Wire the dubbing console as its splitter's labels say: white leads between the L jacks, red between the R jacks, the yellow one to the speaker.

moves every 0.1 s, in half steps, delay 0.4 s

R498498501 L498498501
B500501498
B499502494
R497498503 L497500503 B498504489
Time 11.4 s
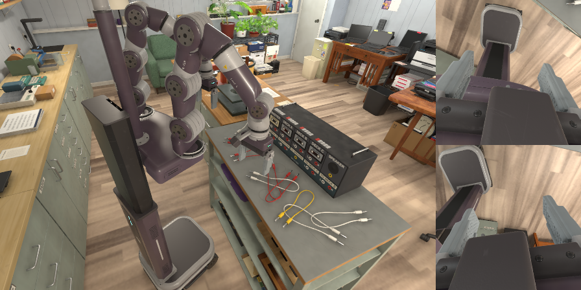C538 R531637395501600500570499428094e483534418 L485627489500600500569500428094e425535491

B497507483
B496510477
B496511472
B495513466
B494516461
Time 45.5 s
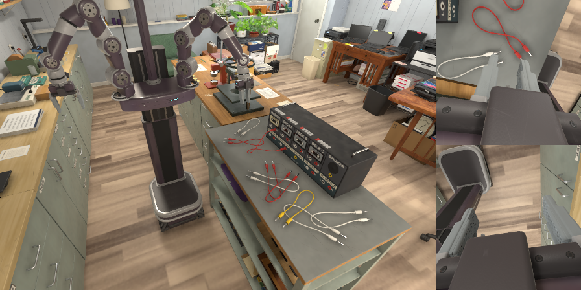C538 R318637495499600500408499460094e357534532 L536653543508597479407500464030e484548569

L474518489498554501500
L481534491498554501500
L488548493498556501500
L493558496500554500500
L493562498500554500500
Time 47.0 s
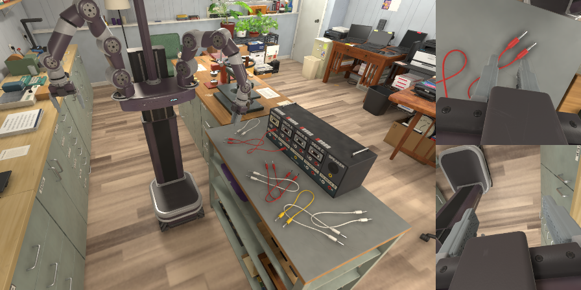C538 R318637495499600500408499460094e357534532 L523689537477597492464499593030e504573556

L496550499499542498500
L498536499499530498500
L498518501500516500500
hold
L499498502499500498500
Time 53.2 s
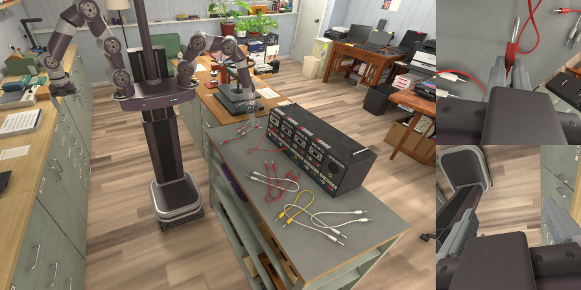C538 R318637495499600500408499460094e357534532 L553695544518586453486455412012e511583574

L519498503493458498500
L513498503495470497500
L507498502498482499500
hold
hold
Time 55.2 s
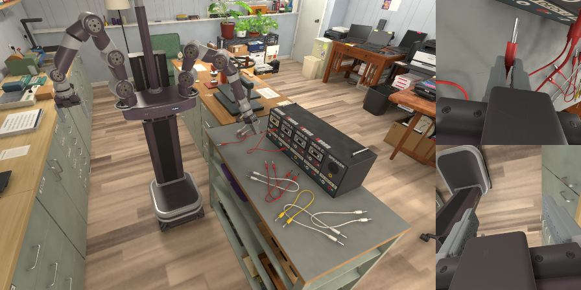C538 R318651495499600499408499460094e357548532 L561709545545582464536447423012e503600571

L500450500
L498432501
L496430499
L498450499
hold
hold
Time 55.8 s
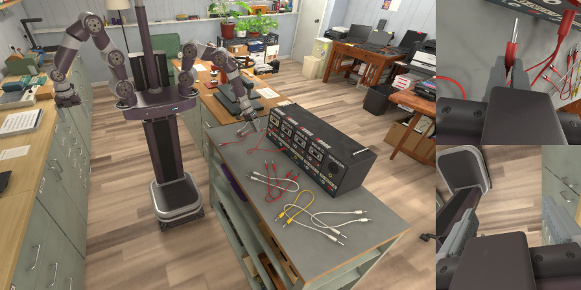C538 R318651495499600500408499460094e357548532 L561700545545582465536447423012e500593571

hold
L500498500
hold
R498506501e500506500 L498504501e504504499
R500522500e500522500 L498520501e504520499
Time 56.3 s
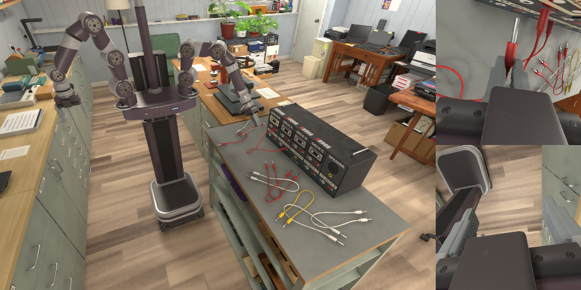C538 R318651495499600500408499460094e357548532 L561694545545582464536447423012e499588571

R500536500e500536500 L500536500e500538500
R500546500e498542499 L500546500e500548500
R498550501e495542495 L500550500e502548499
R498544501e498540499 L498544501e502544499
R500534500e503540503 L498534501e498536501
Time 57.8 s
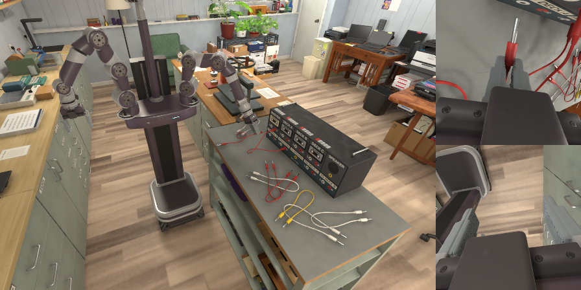C538 R318666495499600500408499460094e357563532 L561709545545582464536447423012e499602571

L505448434
L544510428
L559570452
L555602487
L539594506
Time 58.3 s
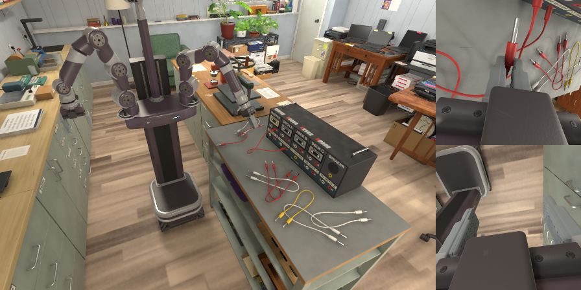C538 R317666496500600500408499460094e357563532 L556691535545582464536447423012e492588567

L525572510
L512536507
L503512503
L500502500
hold
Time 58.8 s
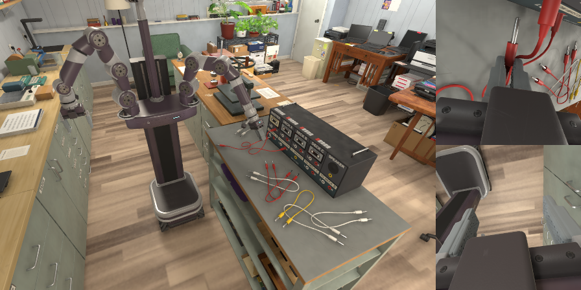C538 R318666495499600500408499460094e357563532 L569713530544582464536447423012e505608563

L501500502
L510500512501500502500
L518502520499502502500
L522502519499502502500
L520500513
L512498507
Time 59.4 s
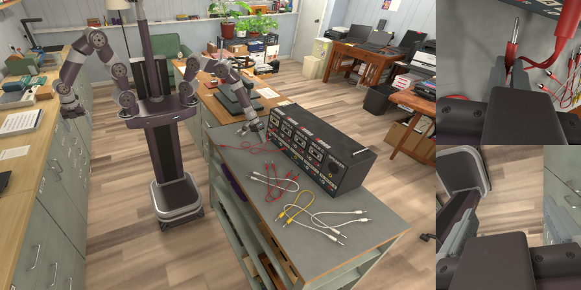C538 R318666495499600500408499460094e357563532 L569714530544582464536447423012e507610563

L503498503
hold
hold
hold
hold
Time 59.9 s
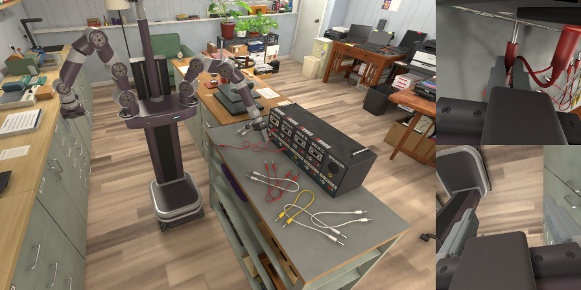C538 R318666495499600500408499460094e357563532 L574715534543582463536447423012e511610565

hold
L499496502
hold
L501498502
hold
L501498502
L508498506
L520498511
L525498514
L531500516
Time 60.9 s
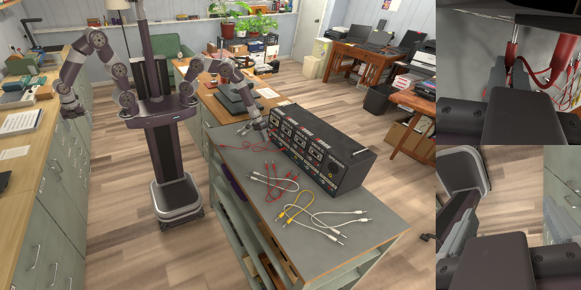C538 R318666495499600500408499460094e357563532 L574715534543582463536447423012e511610565

L532500518
L536500519
L531502516
hold
hold
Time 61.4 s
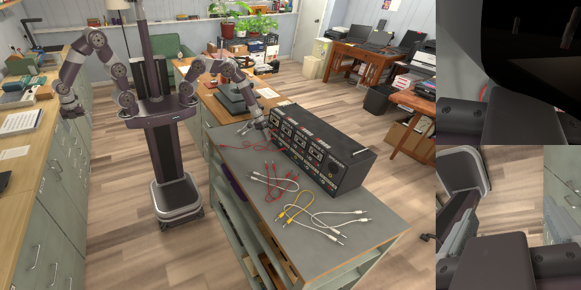C538 R317666495500600500408500461094e357563532 L577714535541583462535447423013e515610566

L515500508
L503500503
L493500498
L491500498
hold
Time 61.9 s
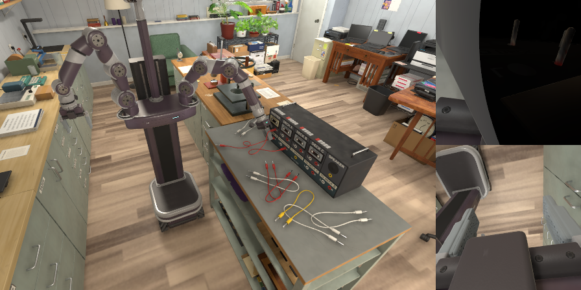C538 R317666495500600500408500460094e357563532 L580714536541582461535447423013e516611567

L492500500
hold
L492500500501500502514
hold
hold
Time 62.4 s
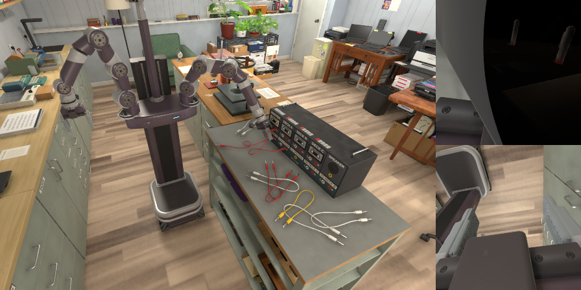C538 R319666495499600500408499460094e357563532 L580714536543582463535447423013e514611566

hold
L496494501
Re500502500 L488476510e493472506
L477454521
L464436529
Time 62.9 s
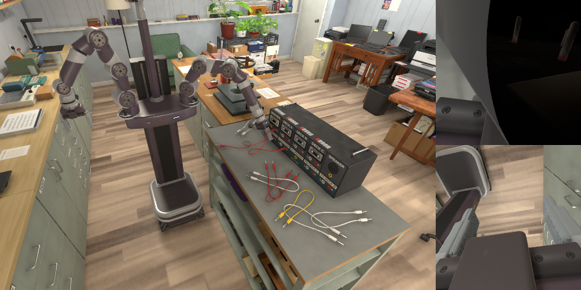C538 R318666495499600500408499460094e357563532 L579715536543583463536447423027e514610566

L459426532500502500500
L457426531502510501500
L457432524502520501503
L461452511505536503500
L464472497509550502500
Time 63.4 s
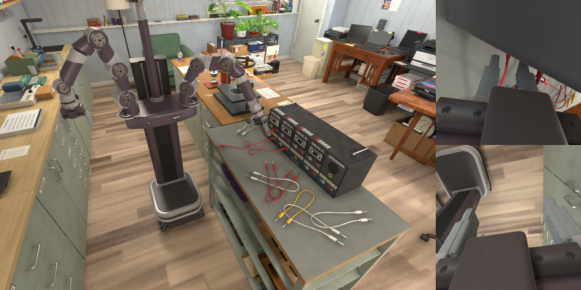C538 R318666495499600500408499460094e357564532 L573704541543582463536447423027e507598570

L463488494509554502500
L463492494509556502500
L463496494510556499500
L464498491510556497500
L464500491508556498500
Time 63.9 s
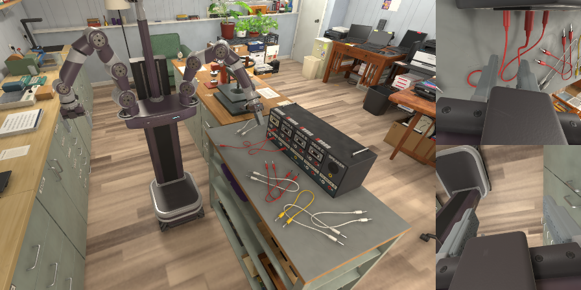C538 R318666496499600500408499460094e357564532 L563690544531584456511451414030e503587574

L464500491508554498500
L464500491507554496500
L464498491507554496500
L464498491505556495500
L465498493505556495500
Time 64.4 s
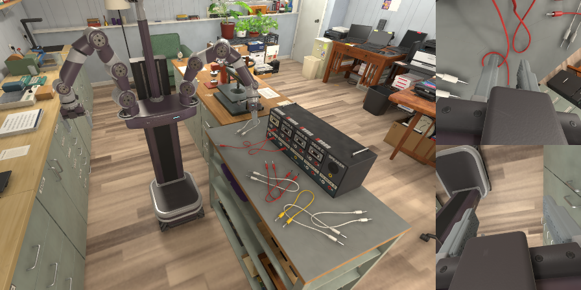C538 R318666495499600500408499460094e357564532 L554690542508588453465458416030e504587574

L465500493505554495500
L464500491504554493500
L464500491502554493500
L464498491502554491500
L464498491502554491500
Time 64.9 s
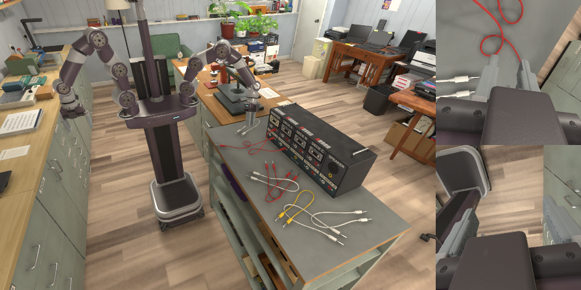C538 R318666495499600500408499460094e357564532 L545690539489590459425465443030e504587570

L464498491500554492500
L467498493498554492500
L467500493498554492500
L464500491498554492500
L464498491498552492500
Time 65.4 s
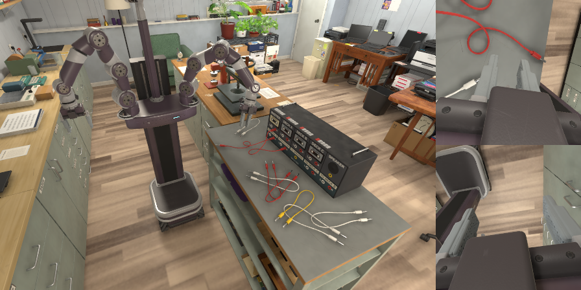C538 R318666495499600500408499460094e357564532 L535690537477593470405473488030e502586566

L465498493496554493500
L467498493496554495500
L466498491495554495500
L464500491495554495500
L467504493493554496500
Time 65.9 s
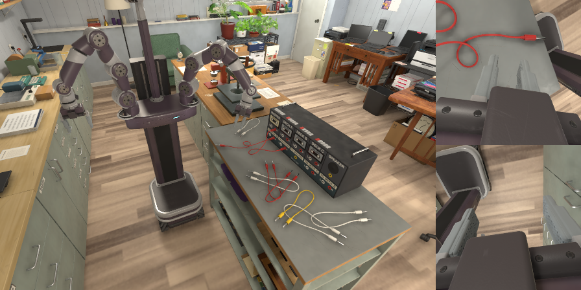C538 R318666495499600500408499460094e357564532 L526690534472594481409480537030e498584561

L469508494493554496500
L474516495493554496500
L476526494491554496500
L480536495491554498500
Re501500502 L482542497492554500500e517520472
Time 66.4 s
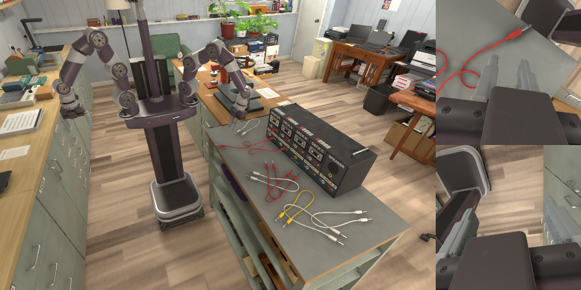C538 R318666495499600500408499460094e357564532 L517690532469595492439487579030e494583557

L484548496492554500500
L487550497492552500500
L489540497492544500500
L489530499494532500500
L494514502496516499500
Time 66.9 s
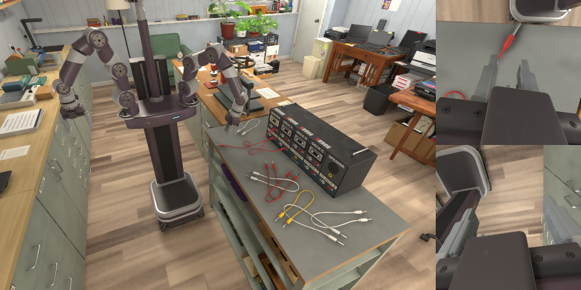C538 R318666495499600500408499460094e357564532 L511700531469595501486495599030e497588551

hold
L501498502500500500500
hold
L500502500501500502500
L490520503500500508500
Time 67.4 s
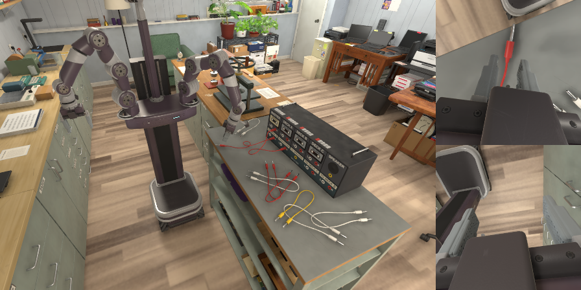C538 R318666495499600500408499460094e357564532 L509708530469595505517500599030e499593547

L483540507502498516500
L483556507502498516500
L489558505501498512500
L493542504
L497524503
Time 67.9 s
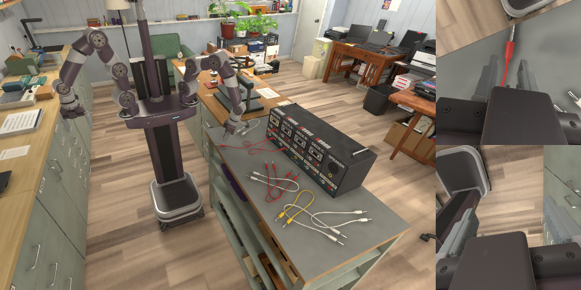C538 R318666495499600500408499460094e357564532 L507711531465594506517500599030e502597546

L498508501500500500500
hold
hold
hold
L499502502500500500470
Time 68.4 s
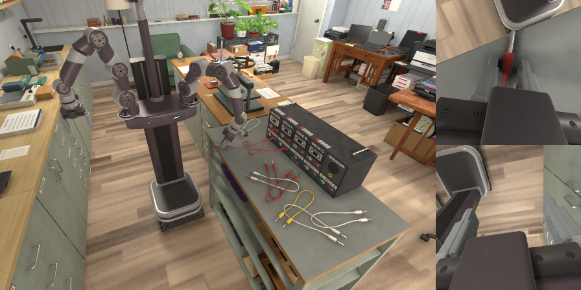C538 R318666495499600500408499460094e357564532 L505722531458591507515500599030e507606543

hold
hold
hold
L498488501
L498464501
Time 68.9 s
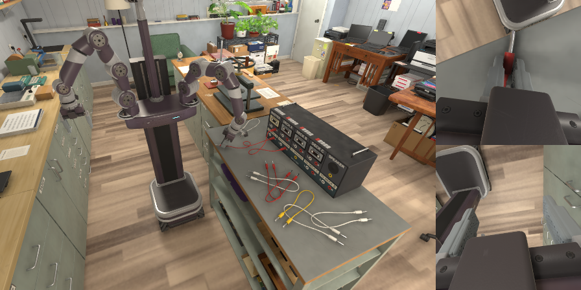C538 R318666495499600500408499460094e357564532 L506722531458590507516500599013e507606543

L501444502
L499436502
L499452502
L498476501
hold
hold
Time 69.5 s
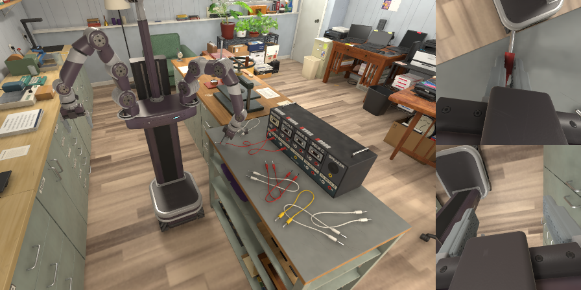C538 R318666495499600500408499460094e357564532 L506714531458591506515500599013e503598546

hold
hold
hold
R499490502e498488499 L501488502e500488500
R499472502e498472499 L501472502e500472500
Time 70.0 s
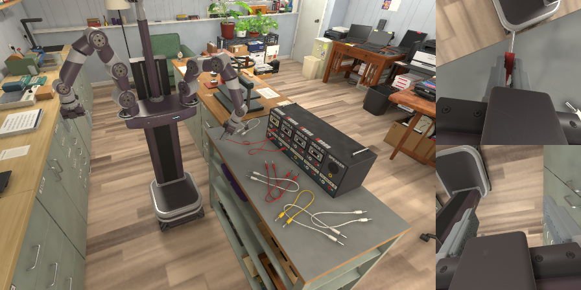C538 R318666495499600500408499460094e357564532 L505709531458590507515500599013e502596546

R498458501e499458498 L500458500e500458500
R500452500e500454500 L498450501e498452501
R500448500e502452501 L499448502e498450501
R499454502e500454500 L501454502e500454500
R499470502e497464497 L500470500e503468497
L500486500
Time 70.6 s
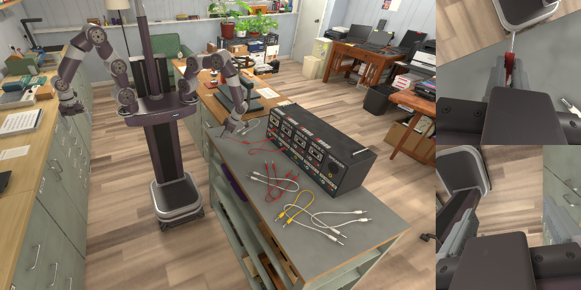C538 R318659495499600500408499460094e357556532 L505702531458590507515500599013e502588547

hold
hold
hold
hold
L502482501498490494500
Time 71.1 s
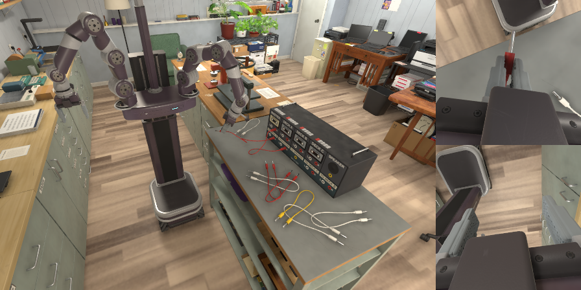C538 R318651495499600500408499460094e357549531 L505694531458590507515500599013e502582546

L506464498499476488500
R499498502 L512446497499462482500
L515436496500454479500
L521436494503450481500
L525446493504448484500
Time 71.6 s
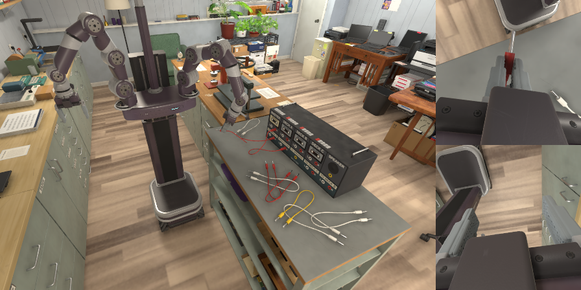C538 R318651495499600500408499460094e357549532 L506691531462592503507500600013e500577549

L531462491506446490500
L539474489504446493500
L544486488503446495500
L548492487501444498500
L550496486500444500500
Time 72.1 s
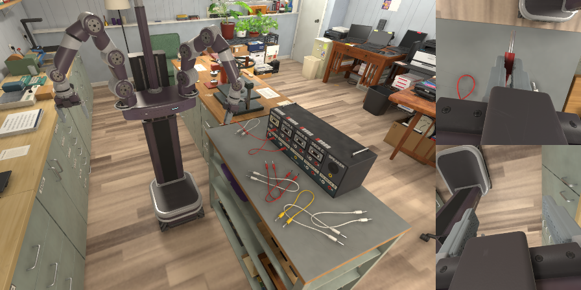C538 R318651496499600500408499460094e357549532 L512676529479597491460500592013e489565556

L548498487500444500500
L548500487499446498500
L548498487499446498500
L548498485500444500500
L548498485500444500500
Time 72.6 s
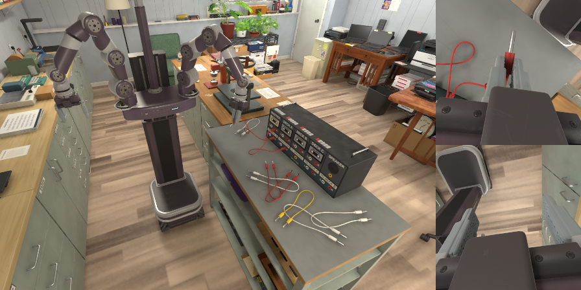C538 R318651495499600500408499460094e357549532 L525674525487598484419499559013e493566557

L548500487499446498500
L548498487499444498500
L550496486500444500500
L548498487500446500500
L548500487499444498500
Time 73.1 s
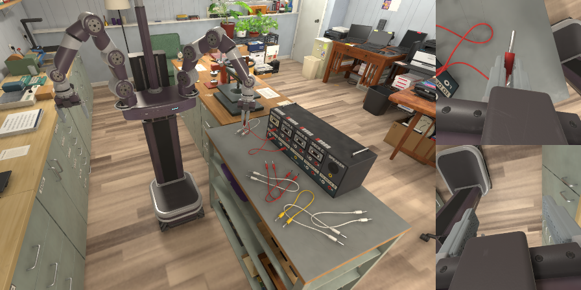C538 R318651495499600500408499460094e357549532 L539675521497598480401500512013e497569556

L548498487499444498500
L548496487500444500500
L546498487500444500500
L548498487499444498500
L548498487499442498500
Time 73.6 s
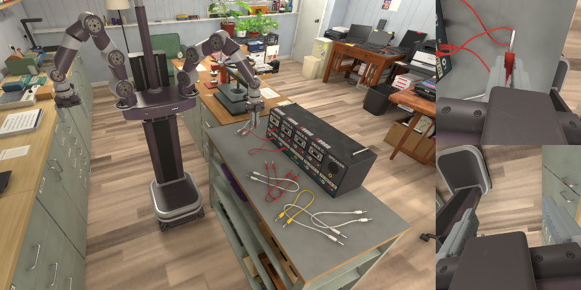C538 R318651495499600500408499460094e357549532 L552674517508598481408500460013e502572553

L548498487500442500500
L546498487500444500500
L548500487501444498500
L546504487501444496500
L540514489498444494500
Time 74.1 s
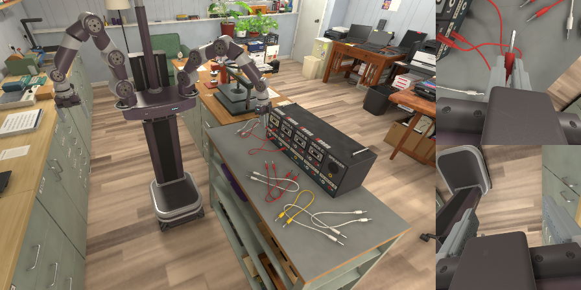C538 R318651495499600500408499460094e357549532 L566674513516598487441499419013e507578549

L537524490497444490500
L531540491498444486500
L525552493500446484500
L519562495502448479500
L513566496504450478500
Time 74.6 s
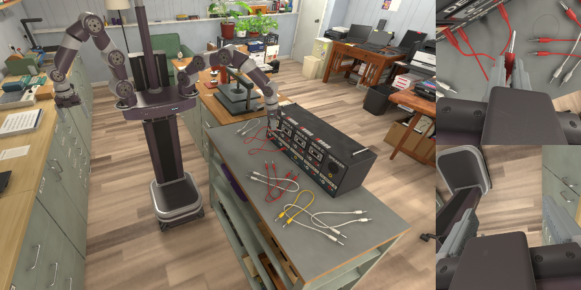C538 R318651495499600500408499460094e357549532 L578678510524597498489500401013e512588543

L510556499503458482500
L508540500505470486500
L502522501502484491500
hold
hold
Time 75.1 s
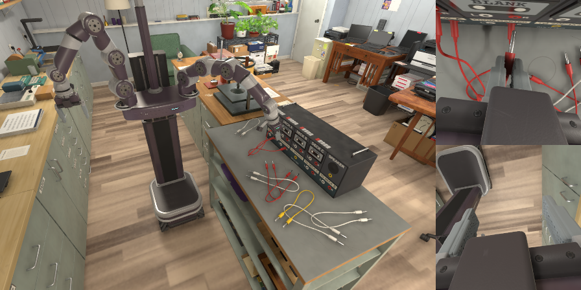C538 R318651495499600500408499460094e357549532 L583694508537592514535500406013e514604535

hold
L511500501
L525500501502500499500
L526500505
L519498509
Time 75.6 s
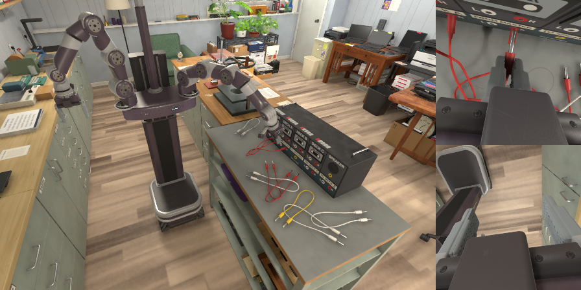C538 R318651495499600500408499460094e357549532 L584697508539591517542499409013e514607533

L508498508
hold
hold
hold
L508498506
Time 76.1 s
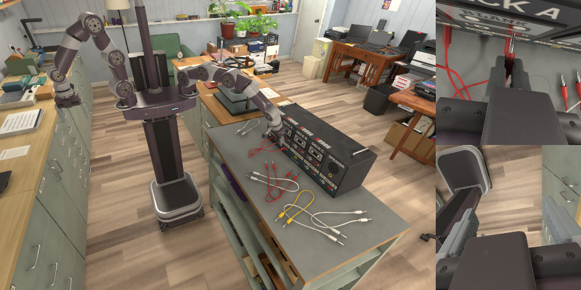C538 R318651495499600500408499460094e357549532 L589697509539590518542500409013e517612534

L520496511
L527496513
L531496516
L534496518
L534498518
L527498513
